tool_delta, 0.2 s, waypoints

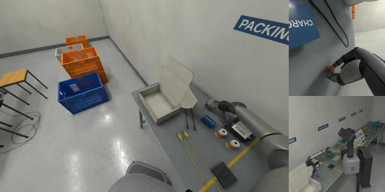R 472 599 391, 31 90 29, -67 -1 74, 7, tips 13 25 104, 13 51 105, 6 37 59, -8 34 52. Base. Camera 621, 0 77 64, 100 0 0

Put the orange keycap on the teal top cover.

R502492455500500500493t501505499i501495498m500500497r500501498 B500500500
